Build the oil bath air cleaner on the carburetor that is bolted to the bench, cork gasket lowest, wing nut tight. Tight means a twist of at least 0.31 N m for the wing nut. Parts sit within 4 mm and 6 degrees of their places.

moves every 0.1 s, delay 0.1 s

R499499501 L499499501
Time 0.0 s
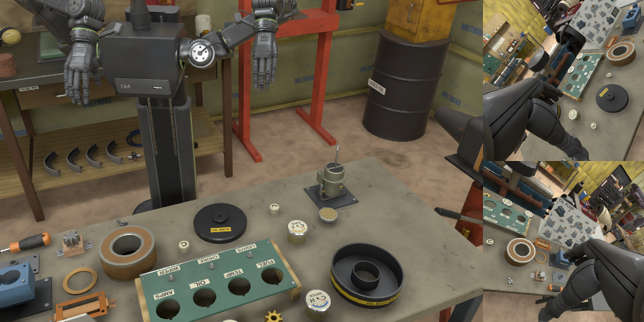C535 R405617489500600500492500400081t513490603i518589604m503590605r489590602l476588586e349574562 L511618512500600500507500600081t513510603i518411604m503410605r489410602l476412586e532597604

B501502501
B503508504
R500500501 B505516507
B508523511
B510531515
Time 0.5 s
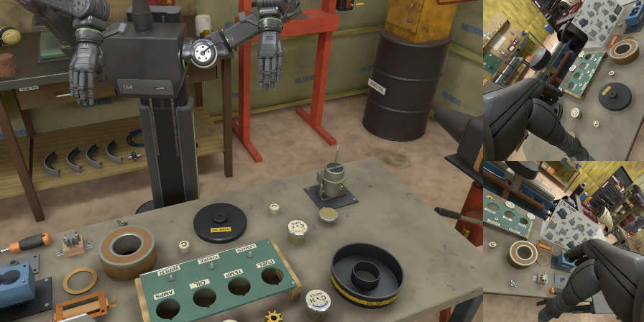C535 R410617487500600500493500400081t513490603i518589604m503590605r489590602l476588586e353574560 L516618512500600500506500600081t513510603i518411604m503410605r489410602l476412586e535597604

B512538518
B514544520
B516549523
B517553526
B518556527
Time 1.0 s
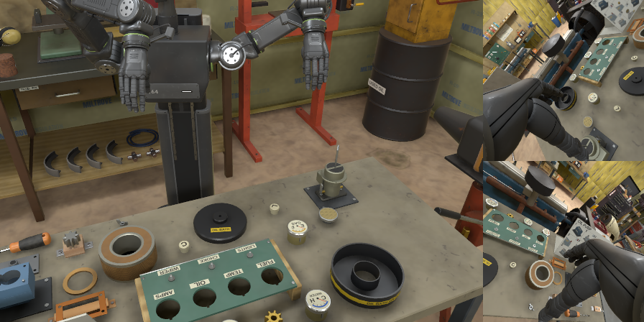C535 R444617478500600500501500400081t513490603i518589604m503590605r489590602l476588586e378574547 L548618511500600500498500600081t513510603i518411604m503410605r489410602l476412586e557597604

B519559528
B520562529
L499499502 B520562530
B519561529
B519560528
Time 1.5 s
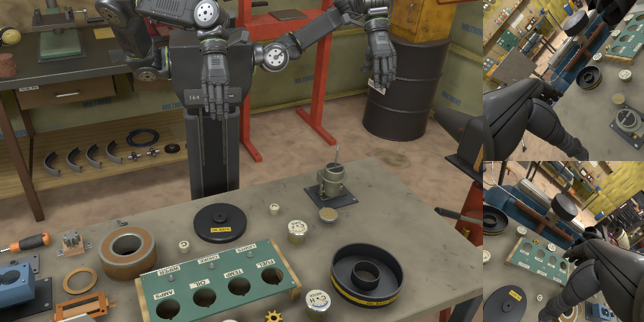C535 R488617470500600500511500401081t513490603i518589604m503590605r489590602l476588586e418574532 L587618513500600500488500599081t513510603i518411604m503410605r489410602l476412586e590597608

B518558527
B517554526
B516549524
B515544521
B513539518
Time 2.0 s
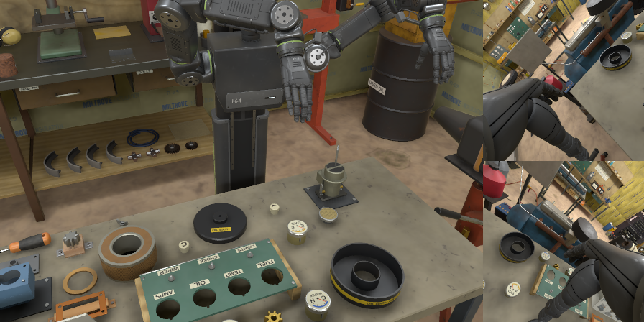C535 R537617468500600500522500402081t513490603i518589604m503590605r489590602l476588586e457574522 L631618521500600500478500597081t513510603i518411604m503410605r489410602l476412586e620597615

B510532515
B508525512
B506517509
B503509505
hold
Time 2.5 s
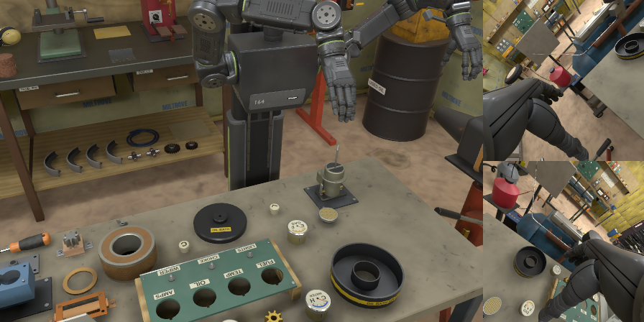C535 R558617468499600500526500404081t513490603i518589604m503590605r489590602l476588586e478574518 L649618526500600500473500596081t513510603i518411604m503410605r489410602l476412586e636597620

hold
hold
hold
hold
hold
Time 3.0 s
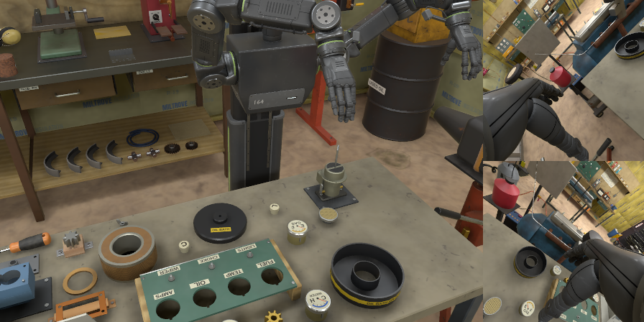C535 R557617468500600500526500404081t513490603i518589604m503590605r489590602l476588586e479574517 L649618526500600500473500596081t513510603i518411604m503410605r489410602l476412586e637597620

hold
hold
hold
hold
hold
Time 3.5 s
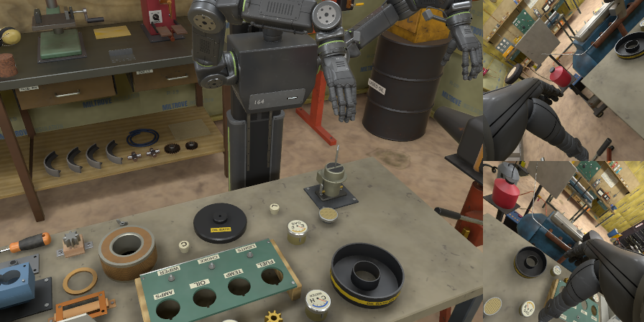C535 R557617468500600500526500404081t513490603i518589604m503590605r489590602l476588586e479574517 L649618526500600500473500596081t513510603i518411604m503410605r489410602l476412586e637597620

hold
R498504501e501505499 L498504501e500504499
R498512501e501513499 L498511501e500512499
R498521501e501521499 L498520501e500521499
R499525501e501526500 L499525501e501526499
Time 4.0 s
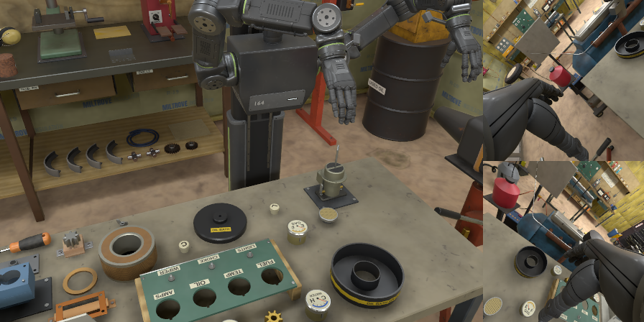C535 R557620468500600500526500404081t513490603i518589604m503590605r489590602l476588586e479576517 L649620526500600500473500596081t513510603i518411604m503410605r489410602l476412586e637598620

R499524501e501526500 L499524501e500525499
R499516501e501519500 L499516501e500518499
R498508501
L498502501
hold
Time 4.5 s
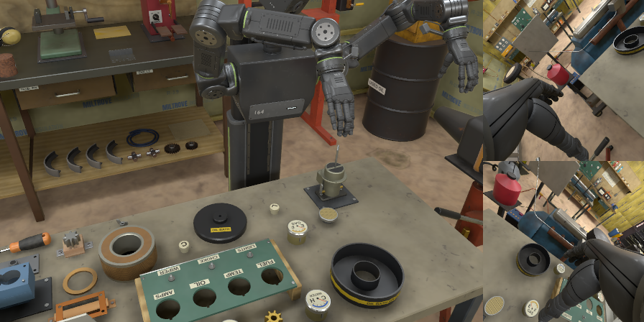C535 R557627468500600500527500404081t513490603i518589604m503590605r489590602l476588586e479584517 L649628526500600500473500596081t513510603i518411604m503410605r489410602l476412586e637606620

hold
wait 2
Ri499500500m500492500r500497501
Ri497500500m500471494r500480500l501490505
Ri496500500m501453476r501451484l504464503
Ri496500500m502458464r502449462l506447484
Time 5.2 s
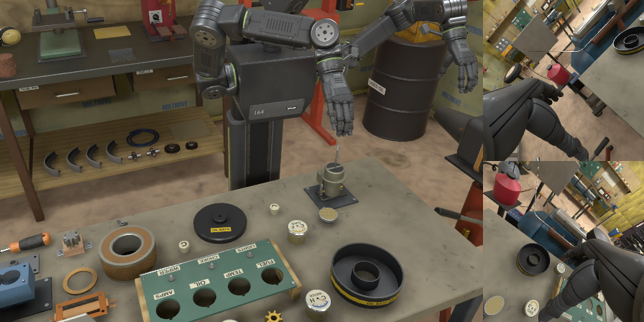C535 R557627468500600500527500404081t513490603i517589604m503579605r489584603l477586587e479584517 L649628526500600500473500596081t513510603i518411604m503410605r489410602l476412586e637607620

Rm502477467r502467457l505458462
Rr501490472l502481463
Rm500498493l500498479
Rm500499495l500501493
R495500500m500500497r500501496
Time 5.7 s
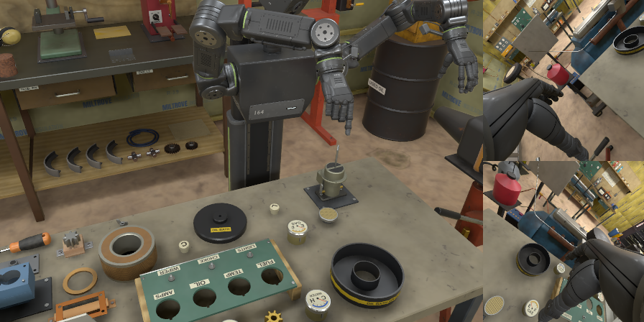C535 R557627468500600500526500404060t513489603i513588604m505537566r491533560l482532555e479584517 L649628526500600500473500596081t513510603i518411604m503410605r489410602l476412586e637607620

R485504497500502499500
R471508492500503498500r500500498
R454514487500505497500r500500499
R440517483500507497500
R432521481500508497500
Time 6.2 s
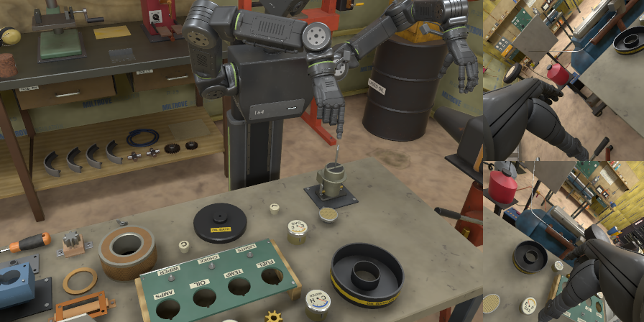C535 R551629466501600500524500403060t513489603i513588604m505537563r491533556l482533551e473584517 L649628526500600500473500596081t513510603i518411604m503410605r489410602l476412586e637607620

R429522480499508497500e441518495
R429522480499508497500e440524495
R429522480500508496500e439532494
R429522480500509496500
R428523480500509496500
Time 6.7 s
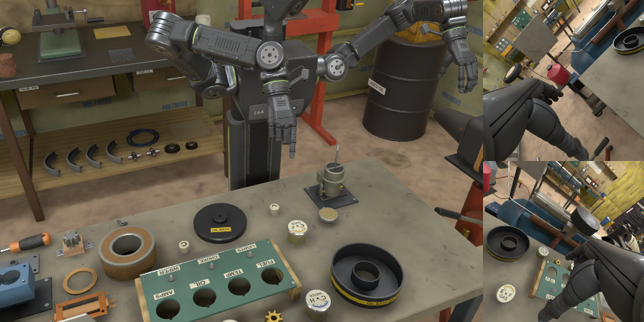C535 R524638458506600499513498401060t513489603i513588604m505537563r491534556l482533551e449592515 L649628526500600500473500596081t513510603i518411604m503410605r489410602l476412586e637607620

R428523480500509497500e446540503
R428522480499508497500
R428522480499508497500
R429522480499508497500e457544511
R429523480500509497500e462543513
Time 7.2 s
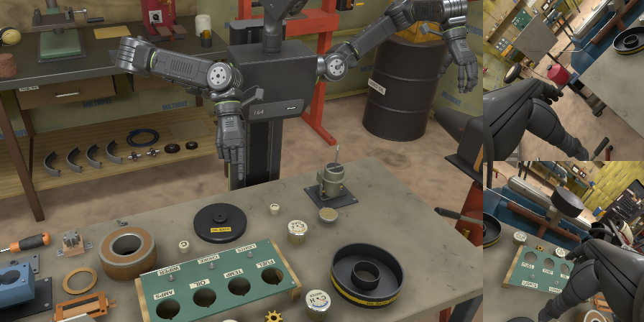C535 R496647449512599497502497400060t513489603i513588604m505537563r491534556l482533551e427607517 L649628526500600500473500596081t513510603i518411604m503410605r489410602l476412586e637607620

R429523480500509497500
R429523480500509497500
R429522480499509497500e474539516
R429522480499509497500
R428522480499509497500
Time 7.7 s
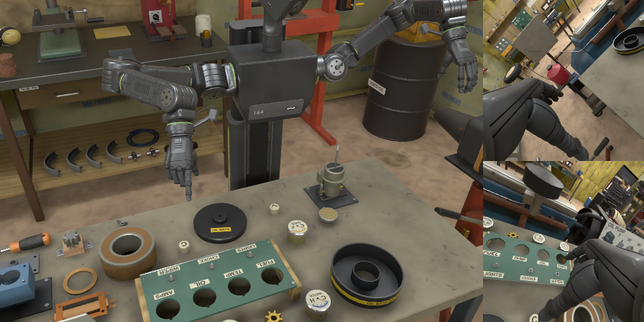C535 R468656441516599496490497401060t513489603i513588604m505537563r491534556l482533551e413624523 L649628526500600500473500596081t513510603i518411604m503410605r489410602l476412586e637607620

R428522480499509497500
R429522480499508497500
R429522480499508497500
R429523480499509497500
R429523480499509496500
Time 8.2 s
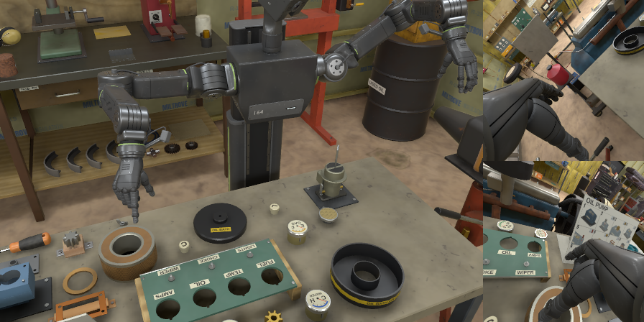C535 R440665432521598493479497402060t513489603i513588604m505537563r491534556l482533551e408634528 L649628526500600500473500596081t513510603i518411604m503410605r489410602l476412586e637607620

R430525480499510496500
R433529481499512495500
R437536482499513495500
R444545484499511496500
R453553486498509497500
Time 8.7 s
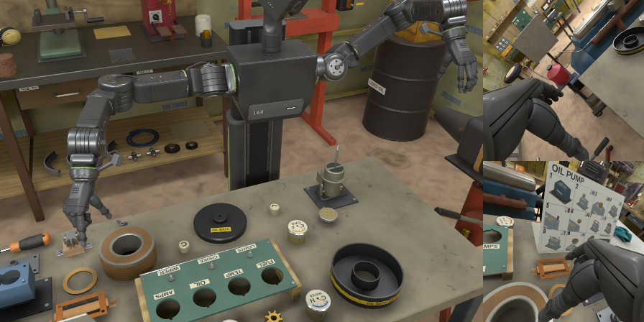C535 R413676424526596490465499406060t513489603i513588604m505537563r491534556l482533551e408637526 L649628526500600500473500596081t513510603i518411604m503410605r489410602l476412586e637607620

R465561490498508498500
R476563493498508498500
R486556496499507498500
R494543498499505498500
R498526500
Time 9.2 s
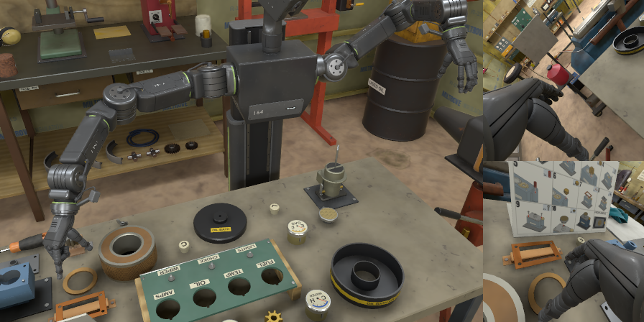C535 R398699420529595486455500411060t513489603i513588604m505537563r491534556l482533551e412643519 L648628526500600500473500596081t513510603i518411604m503410605r489410602l476412586e637607620

hold
R500504501500501500500
hold
hold
R501499501
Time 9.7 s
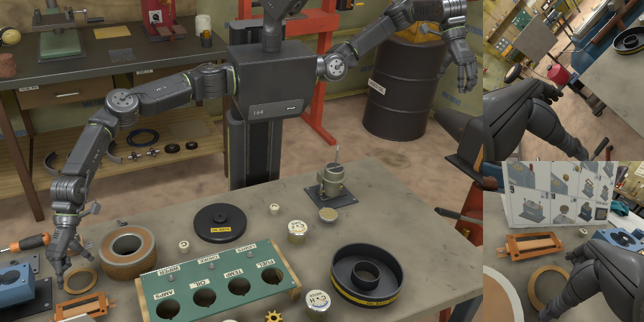C535 R398706420530594484452500412060t513489603i513588604m505537563r491534556l482533551e413645518 L649628526500600500473500596081t513510603i518411604m503410605r489410602l476412586e637607620

hold
R501501501
R502508501
R503514501499500501500
R502518500
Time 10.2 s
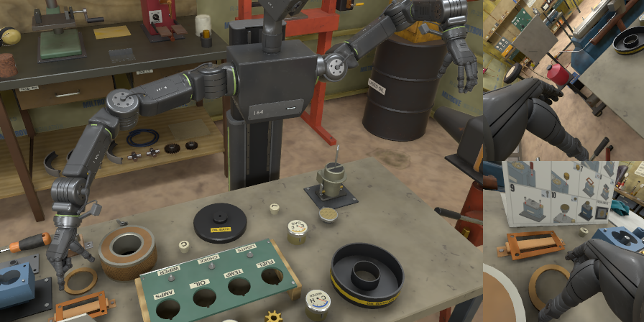C535 R398707420530594484452500412060t513489603i513588604m505537563r491534556l482533551e413645517 L649628526500600500473500596081t513510603i518411604m503410605r489410602l476412586e637607620

R502518501
R501512501
R501506501
hold
hold
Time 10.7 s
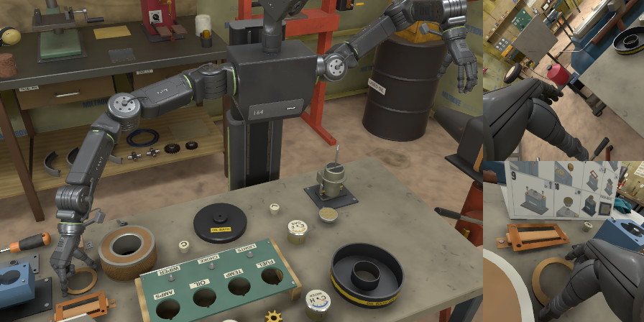C535 R399713420529594484452499412060t513489603i513588604m505537563r491534556l482533551e414648516 L649628526500600500473500596081t513510603i518411604m503410605r489410602l476412586e637607620

hold
Rt500504501i500496501
Rt500505501i500495501
Ri500495500
Rt500504501i499500500
Rt500509503i500497501m500500498r500500498l500500498
Rt500510503m500500497
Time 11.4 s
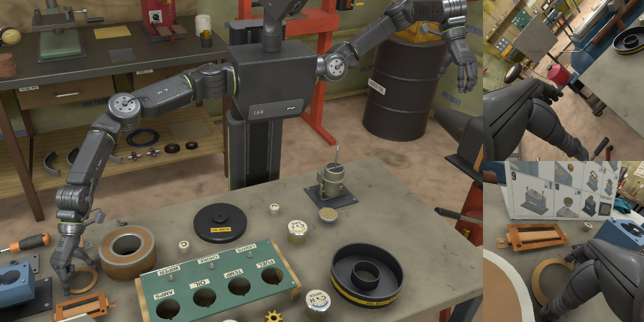C535 R399712420529594484452499412056t513491604i513583606m505537563r491534556l482533551e414648516 L649628526500600500473500596081t513510603i518411604m503410605r489410602l476412586e637607620

R500498501i500495501r500500497
R500492501t499508501m500500497l501500498
R500484501t499507501m500500497r500500498
R500477501
R500473501t500505501m500500498r500500498l500500498
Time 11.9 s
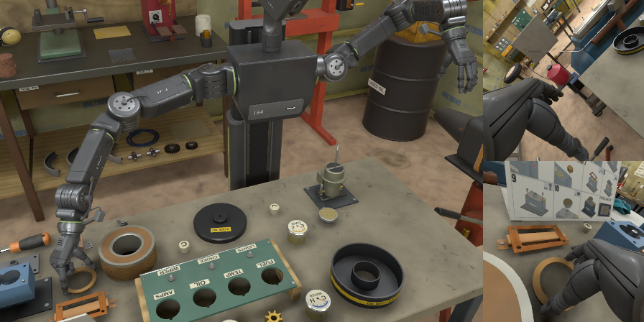C535 R399711420529594484452499412054t512494605i513584605m505537558r491533553l482533548e414647517 L649628526500600500473500596081t513510603i518411604m503410605r489410602l476412586e637607620

R500474501
R500479502
R500486501
hold
hold
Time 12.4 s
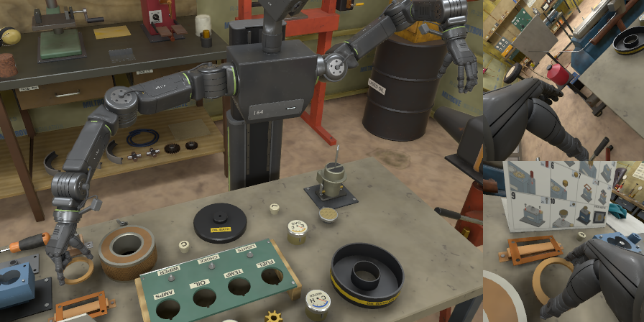C535 R399702420529594484452499412054t512494604i513584605m505537556r492533551l482533546e412644519 L649628526500600500473500596081t513510603i518411604m503410605r489410602l476412586e637607620

hold
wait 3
R501498502
hold
hold
hold
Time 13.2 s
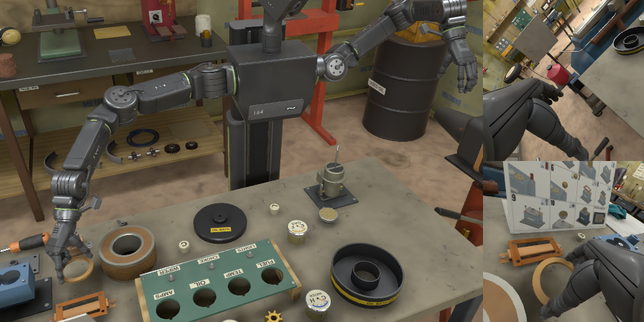C535 R399701420529594484452499412054t512494604i513584605m505537556r492533551l482533546e412644519 L649628526500600500473500596081t513510603i518411604m503410605r489410602l476412586e637607620

R501487502500499500500
R504473503500498500500
R513457507500497500500
R524447512500495500500
R539449519500493500500
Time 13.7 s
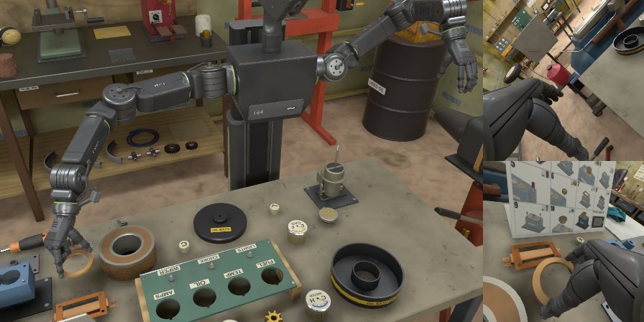C535 R400695421529594484454499411054t512494604i513584605m505537556r492533551l482533546e411642521 L648628526500600500473500596081t513510603i518411604m503410605r489410602l476412586e637607620

R551457524500492500500
R560469528500492500500t501506501i500493501m500500499r500501499l500501499
R566478530500493500500
R568485532500493499500
R570487532501493499500
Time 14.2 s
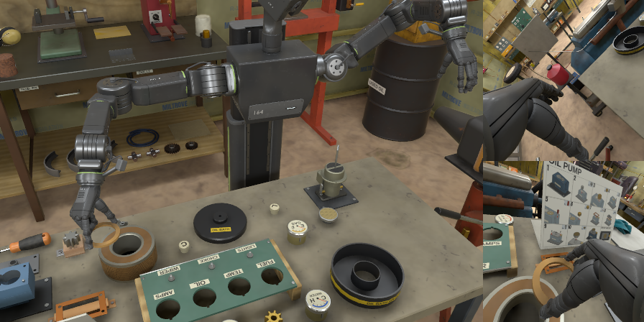C535 R419679429530595487462499408054t513493604i513583605m505537556r492534550l482534545e405641531 L649628526500600500473500596081t513510603i518411604m503410605r489410602l476412586e637607620

R570488533501493499500
R570488533501493499500
R570489533500493499500
R570489533500493499500
R570489534501493500500
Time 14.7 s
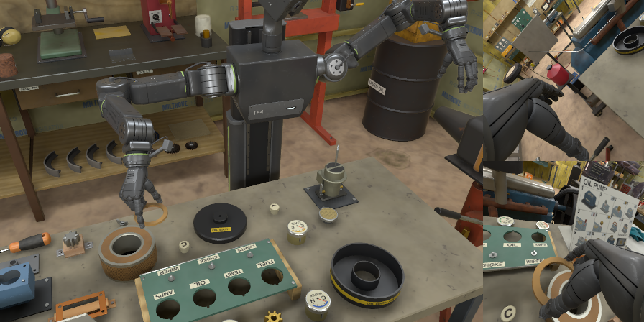C535 R444675440531594489469499405054t513493604i512583605m505537555r492534550l482534545e404642534 L649628526500600500473500596081t513510603i518411604m503410605r489410602l476412586e637607620

R570490534501493500500
R570490534501493500500e512483480
R569490535501493499500
R569489535501493499500
R568489536501493499500
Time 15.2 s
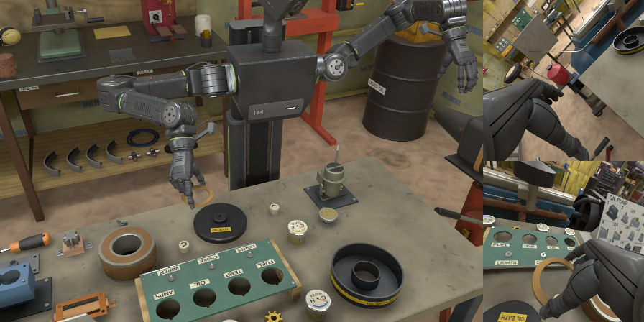C535 R474670454532595492478499402054t513493604i512583605m505537555r492534550l482534545e407638528 L649628526500600500473500596081t513510603i518411604m503410605r489410602l476412586e637607620

R568490536501493500500
R568490536501493500500
R568490536501494500500e538467465
R568489537501494499500e544457469
R567489537500493499500e551449474
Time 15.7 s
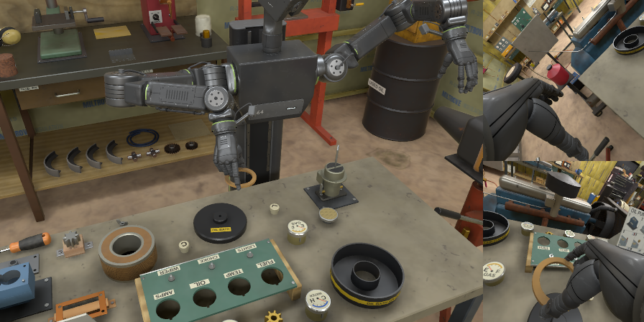C535 R501666467532595496487500401054t513493604i512583605m505537555r492534550l482534545e418628515 L649628526500600500473500596081t513510603i518411604m503410605r489410602l476412586e637607620

R566489537500493499500t499506502i501494502r500501500e556448479
R565489538500493500500e562447484
R565489537501494500500e565453488
R565489537501494500500e568459491
R565489537501494499500e570460499
